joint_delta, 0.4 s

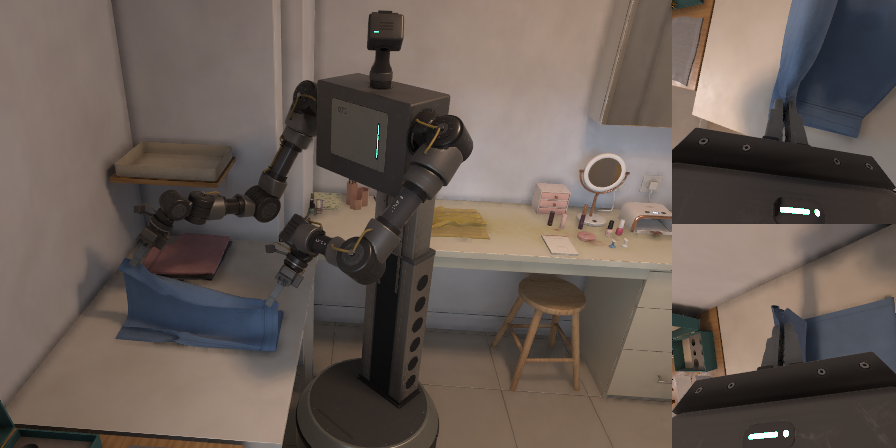R joints 22 9 1 88 4 -72 46, 668 -376 217, 61 -18 -77, -66 -66 -37, 4. L joints 45 0 -90 93 -81 -85 119, 431 -36 142, 64 -8 -76, -63 -61 -47, 5. Torso joints 905. Base. Camera 1200 1000 1062, -63 -63 -46, -72 69 3

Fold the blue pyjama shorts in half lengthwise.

R547503439476536480518496 L488526535520535493429499 B500500500
